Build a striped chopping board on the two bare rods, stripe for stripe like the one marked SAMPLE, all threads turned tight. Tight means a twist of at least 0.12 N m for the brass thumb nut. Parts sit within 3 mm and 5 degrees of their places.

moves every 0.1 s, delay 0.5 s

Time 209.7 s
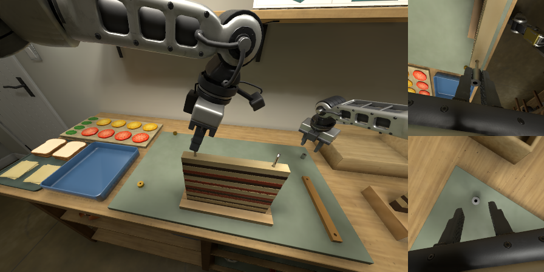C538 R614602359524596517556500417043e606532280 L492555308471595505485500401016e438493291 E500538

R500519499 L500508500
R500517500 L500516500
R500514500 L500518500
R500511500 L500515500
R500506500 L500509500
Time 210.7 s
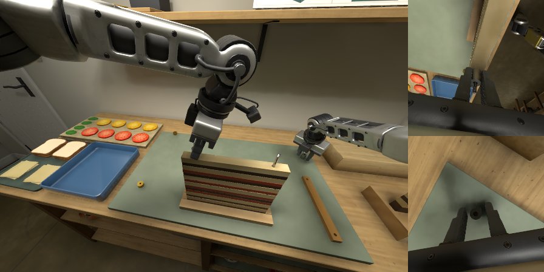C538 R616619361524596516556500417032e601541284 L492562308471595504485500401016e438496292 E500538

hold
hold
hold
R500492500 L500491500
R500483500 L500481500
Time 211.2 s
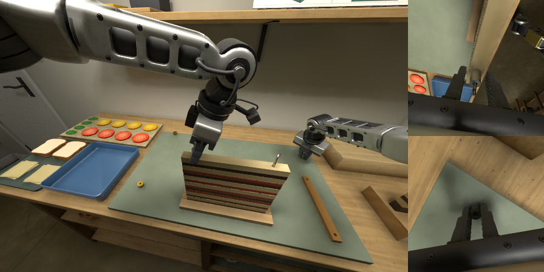C538 R615619361524596517556500417017e601542284 L492563308470595504485500401034e438497293 E500538

R499477499 L500474500e499487492
R495476497500501500500 L500473500500499500500
R484476492500504500500e508480494 L500479500500496499500
R473477487500505500500 L499486500500492497500
R464477483500505500500 L497489500500487496500
R460476481499505500500 L495491501500484495500
R458476480499505500500 L492493503500482494500
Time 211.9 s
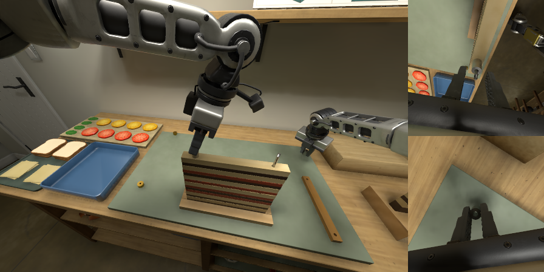C538 R615612361524596517556500417017e603538283 L492554308471595505485500401034e438493291 E500538

R457477480500505500500 L490496505500482494508
R457477481500505500500 L489498506501482495500
R458476481499505501500 L488500506502482495500
R458475481499505501500 L486502507502483495500
R458475481499505500500 L484504508502483495500
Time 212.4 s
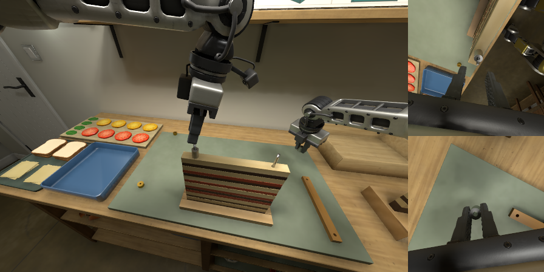C538 R598599353526596515549500413017e607529279 L490547309477597499506500400034e434491288 E500538

R458475482500505500500e486483509 L483505509502482495500
R458475482500504500500 L483506510503482495500e479502492
R458475481499504500500 L482507511503483495500e479501491
R459475481499504500500 L480507511503483495500e478503492
R459475481500504500500 L479508513504482496500
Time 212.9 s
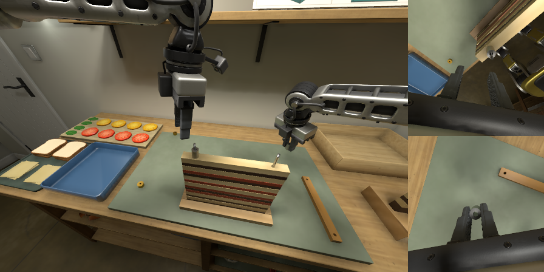C538 R575586342527596512540500408017e606522280 L483547312488599495540500408042e424491287 E500538

R459474481500503500500 L478509514504482496500
R459474481500503501500 L476509514504483497500
R459474481500503501500 L475509516505483497500
R459474481499503500500 L474510517505482497500
R459474481499503500500e467476504 L473510518505482497500
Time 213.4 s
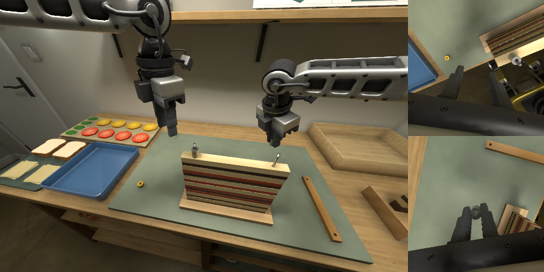C538 R552572331528595510533500405017e597513285 L473550318499600499568500427042e412493283 E500538

R460474481500504500500e465471499 L471510519505482498500
R460474481500504500500e465475498 L470510520505483498500
R462475481500505500500e465476496 L470510520506483499500
R465477483500505500500e467476492 L470510521506482499500
R473483487500504501500e474483493 L470509521506482499500
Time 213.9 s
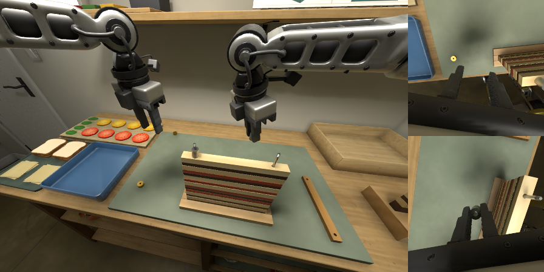C538 R529557320528596508527500404017e583504290 L459556326504600508589500454042e401496278 E500538

R482489491500503501500 L470510521506482500500
R492494496 L472509522506482500500
L473509521506483500500
R500500501 L473508520505483501500e496509501
L473508519505482502500e498509503
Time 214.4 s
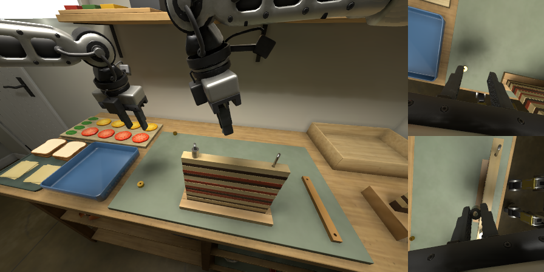C538 R509544310529595506519500402017e564490288 L443561338503598519599500486042e393501274 E500538

L474507519506482502500
L476507518506483502500
L477506517505483502500
L477506517505482503500e503510508
L477506517505482503500
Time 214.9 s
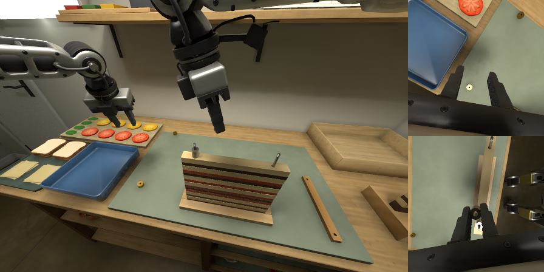C538 R505542309529596505517500401017e559488287 L427566349494596529598500520042e390505273 E500538

L476507516505482503500
L477505517505483504500
L477505516505483504500
L478506516504483504500
L479505515503484504500
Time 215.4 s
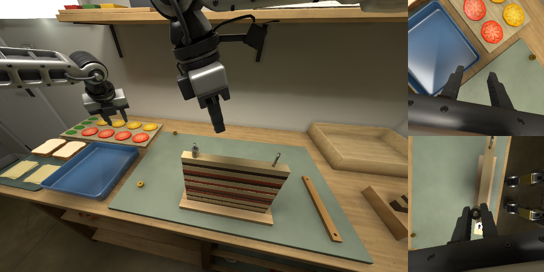C538 R505542309529596505517500401017e559488287 L414570359479592534586500552042e391508277 E500538

L484504511503488503500e509509511
L489503507502492502500e504511507
L494501503501496501500
L499500501
hold
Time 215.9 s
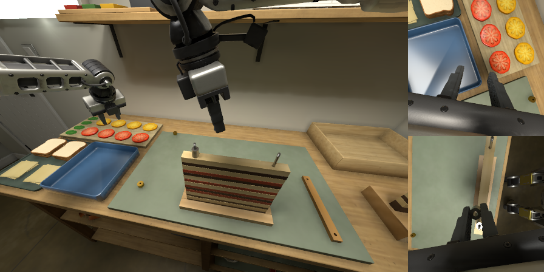C538 R505542309529596505517500401017e559488287 L400573368461587530562500579042e399512285 E500538

hold
B500500499
B500500491
B500500476
R501500500 L502500501 B500500459
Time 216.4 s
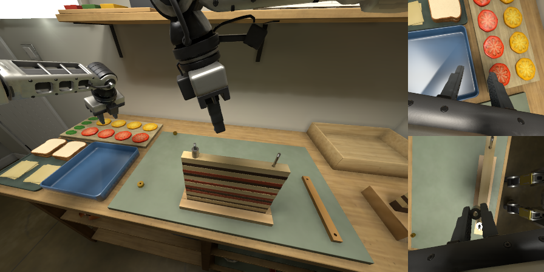C538 R505542309529596505517500401017e559488287 L397574370457585529556500583042e400515286 E500538

R502500500500501500500 B500500446
B500500437
L501500500 B500500434
B500500435
B500500442
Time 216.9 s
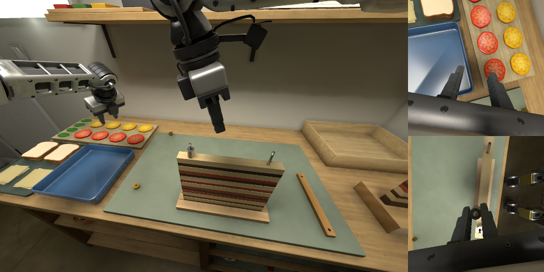C538 R505542309529596505517500401017e558488288 L397574370457585529556500583042e399515285 E500538

B500500453
L498500499 B500500467
B500500484
R498500500 L497500499
hold
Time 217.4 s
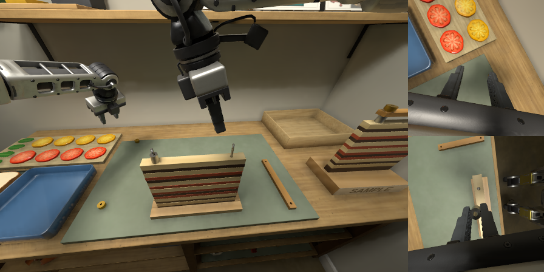C538 R506542309529596505516500401017e558488288 L398574371457585529556500583042e398515284 E500538

hold
R501500500
hold
hold
R501505500
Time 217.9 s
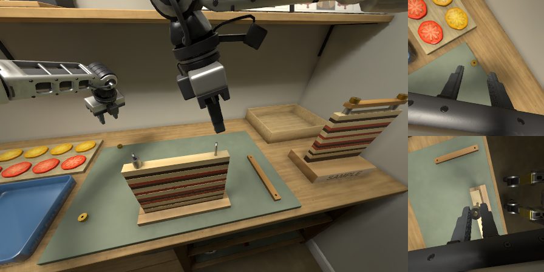C538 R505542309529596505516500401017e559488287 L397574370457585529556500583042e400515286 E500538

R502511500
R501513500
R501511499
R500506499
R500502500
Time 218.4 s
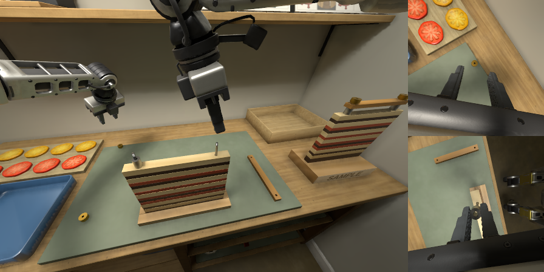C538 R506543309529596505516500401017e559488287 L397574370457585529556500583042e400515286 E500538

hold
hold
R499505501
R498510502
R498510501
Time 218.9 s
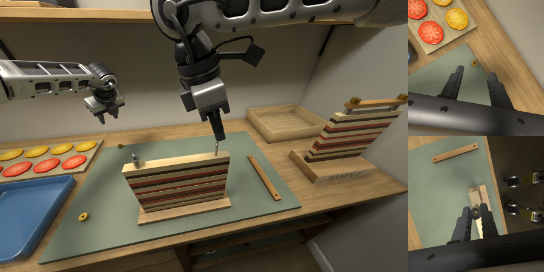C538 R506547309529596505516500401017e560490288 L397574370457585529556500583042e399515286 E500538

R499507500
R500506500
R500506500
R499506501
R498505501
R499503500
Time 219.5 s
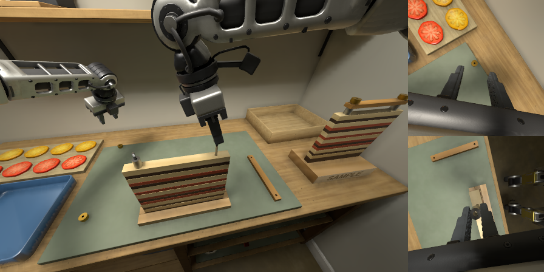C538 R505551309529596505516500401017e559491290 L397574370457585529556500583042e400515286 E500538

R501502499
R502502499
R503502499
R502503500
R499503501
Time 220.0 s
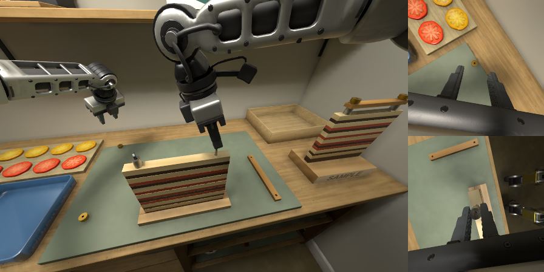C538 R505553309529596505516500401017e559493290 L397574370457585529556500583042e399515286 E500538

hold
hold
hold
R500508500
R500516500
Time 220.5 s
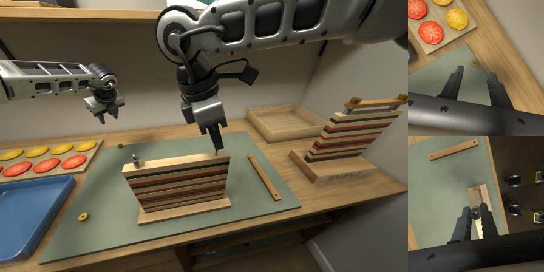C538 R506554309529596505516500401017e559493291 L397574370457585529556500583042e399515286 E500538

R500518500
R500515500500500500517
R500509500
hold
hold
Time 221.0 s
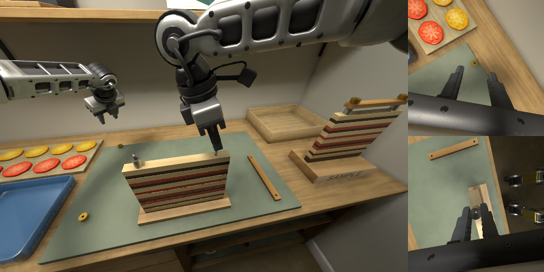C538 R505557309529596505516500401017e559494292 L397574370457585529556500583042e400515286 E500538

hold
hold
R500492500 L500508500
R500483500500501500500 L501517500
R500472500500502500500e501486491 L501530501
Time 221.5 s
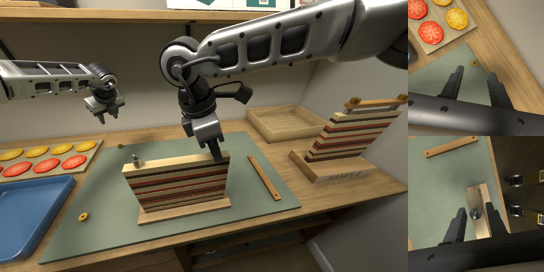C538 R505562309529596505516500401034e559496293 L397574370457585529556500583042e400515286 E500538

R501466500500503501500 L501540501
R504470500500508502500 L501544501
R510479501500514502500 L502542501
R516492502500517503500 L502533501500501500500
R520504503500517504500 L501521501
R523513504500517503500 L501510500
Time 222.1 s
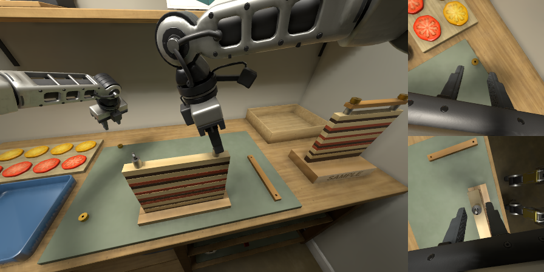C538 R505551309528596504513500401034e559491289 L397586370457585529556500583042e400520288 E500538

R525518505500518503508
R526522506501518503500 L500500500
R527525506501517503500
R526525507501517503500e525509495
R524524507501517503500
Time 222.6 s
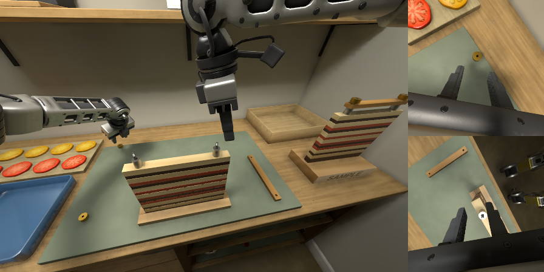C538 R514548310523597496483500401034e569491287 L398602371457585529556500583042e402528291 E500538

R523523508502517503500
R523524509502517503500
R522524509502517503500
R521523509502517502500
R521523510503517502500
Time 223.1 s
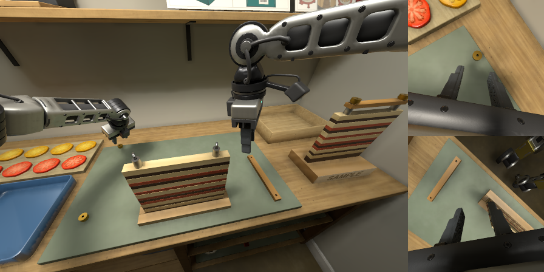C538 R527560314516598492454500411042e581496286 L398602371457585529556500583042e402528290 E500538

R521524511503518502500
R520525511503518502500
R520526511503517502500
R521527512503517502500
R521527512503517501500
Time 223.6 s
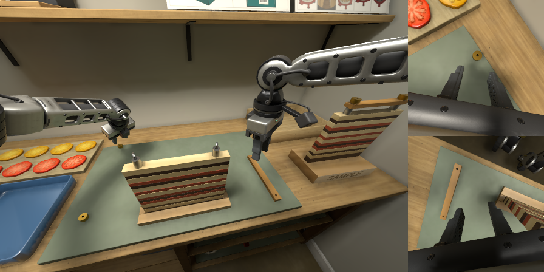C538 R539573319508599492428500431042e592503284 L398602371457585529556500583042e402528291 E500538

R520526511503516501500
R518525511503515501500e510517497
R515519509503512501500e507514498
R510513506502508500500e505509498
R505506503e502504499
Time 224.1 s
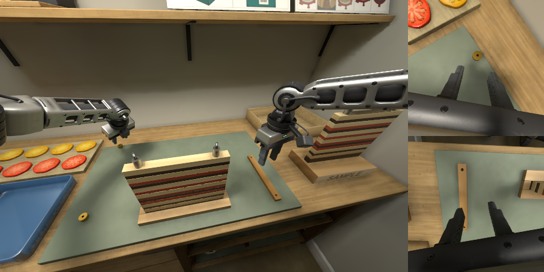C538 R552589326501600496408500461042e601512281 L398602371457585529556500583042e402528291 E500538

hold
hold
hold
R499509499500500500496
R498519499
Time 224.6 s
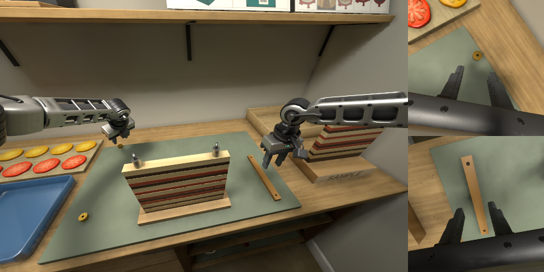C538 R559598329500600500402500479042e604518280 L398602371457585529556500583042e402528291 E500538

R500528500
R501533501e500522505
R501534501
R501530500
R500522500
R500514500
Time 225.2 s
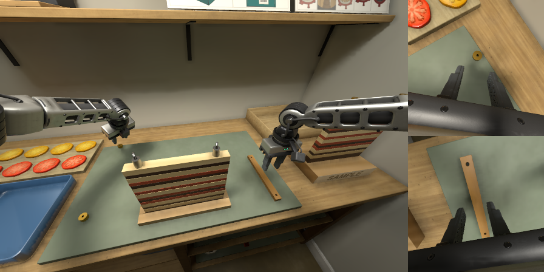C538 R558602329500600500402500479038e604519281 L398601371457585529556500583042e402528291 E500538

R500507500
hold
hold
R500500500500500500462
hold
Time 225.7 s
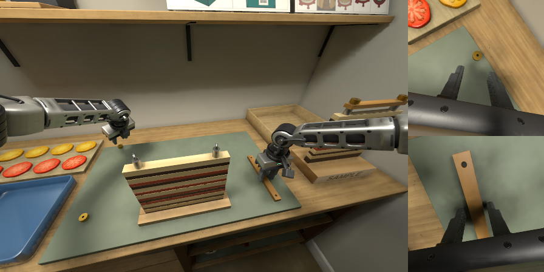C538 R559619329500600500402500479038e602529284 L398602371457585529556500583042e402528291 E500538

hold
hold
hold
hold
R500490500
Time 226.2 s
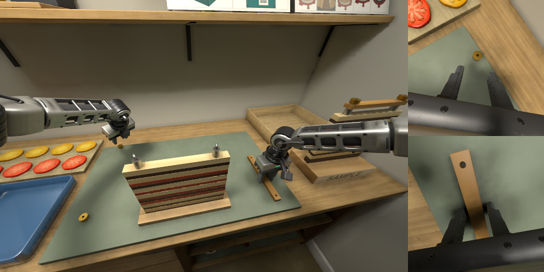C538 R559621329500600500402500479023e602530284 L398602371457585529556500583042e402528291 E500538

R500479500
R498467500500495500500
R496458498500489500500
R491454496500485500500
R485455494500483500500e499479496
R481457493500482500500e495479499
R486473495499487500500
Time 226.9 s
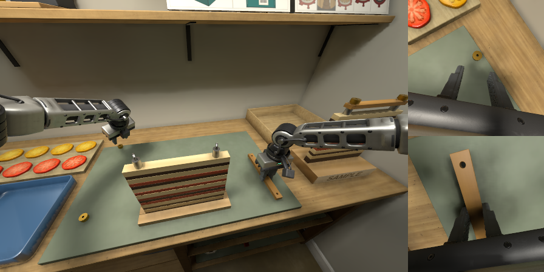C538 R559616330500600500402500480023e603528283 L398602371457585529556500583042e402528291 E500538

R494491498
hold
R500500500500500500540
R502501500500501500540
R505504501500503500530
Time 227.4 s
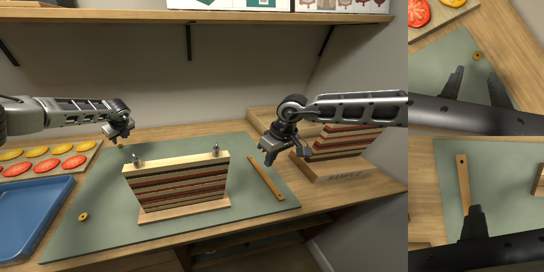C538 R553592327500600501412500453000e604517280 L398602371457585529556500583042e402528291 E500538

R509509503500506500500
R512512504500510500500
R514513504500512500500
R516513504500512500500
R513512504500509500500
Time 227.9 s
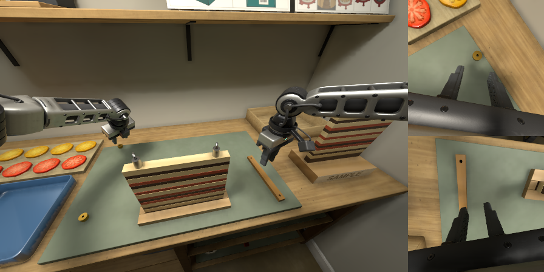C538 R551590327500600500414500450040e604516280 L398602371457585529556500583042e402528291 E500538

R509509503500506500500
R505504502500504500500
hold
hold
R500502500500500500496
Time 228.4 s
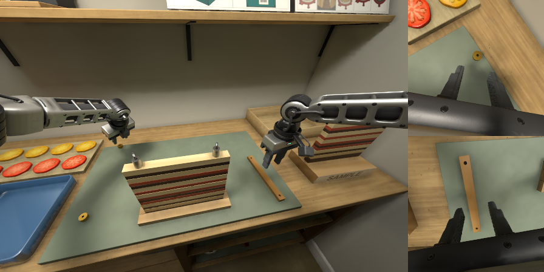C538 R558596329500600500406500466042e606519279 L398602371457585529556500583042e402528291 E500538

R500509500
R499518500
R499528499
R501534499
R501534499
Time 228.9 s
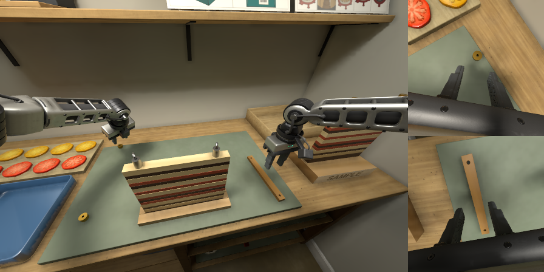C538 R561598329500600500404500472042e606521279 L398602371457585529556500583042e402528291 E500538

R500529500501501500500e494510507
R500521500
R500514500
R500507500
R500502500
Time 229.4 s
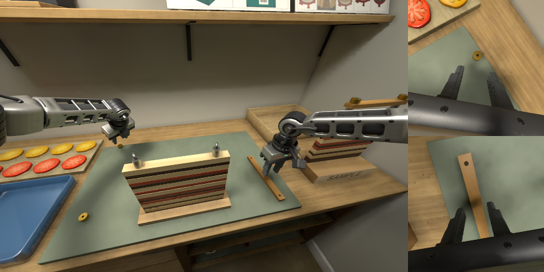C538 R561610329500600499404500472038e605526281 L398602371457585529556500583042e402528291 E500538

R500500500
R500500500500500500462
hold
hold
hold
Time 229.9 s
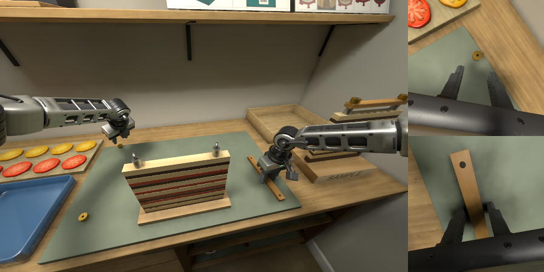C538 R561620329500600500404500473038e603530283 L398602371457585529556500583042e402528291 E500538

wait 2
R500491500
R500481500500499500500
R498468499500495500500
R495458499500490500500
R489455498500486500500
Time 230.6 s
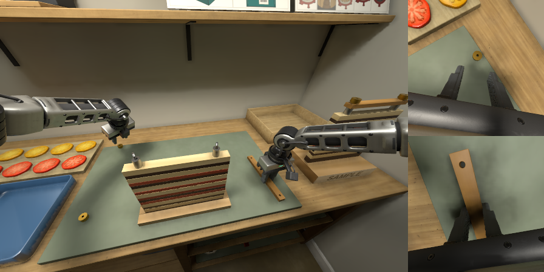C538 R561620329500600500404500473023e603530283 L398602371457585529556500583042e402528291 E500538

R483458496500483500500
R479461495499482499500e492480503
R476463494499482499500
R473465494500482500500
R471466493500482501500
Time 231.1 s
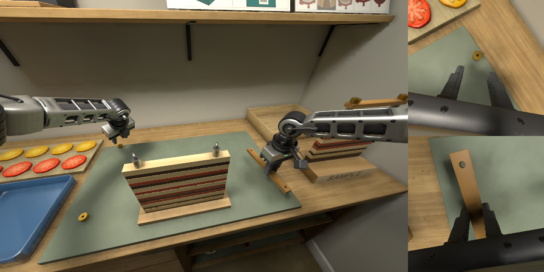C538 R559605329500600501407500463023e606524280 L398602371457585529556500583042e402528291 E500538

R471466492500482500500
R470465491500482500500
R469464490500482500500
R469462489499482500500e481480505
R469462488499482500500e479480505
